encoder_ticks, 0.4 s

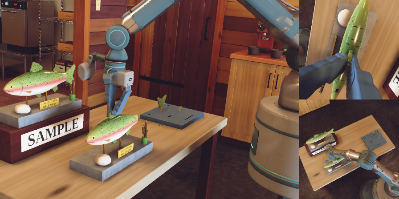R joints -21 47 85 0 47 125, 626 229 170, 1 1 -100, 97 -24 1, 5. Torso joints 270. Base. Camera 218 1286 547, 25 -93 -27, -96 -28 8
1809,2587,3010,2049,2583,3470,5,270,0,0,2048

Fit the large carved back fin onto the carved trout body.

1808,2588,3008,2048,2585,3471,19,270,0,0,2048
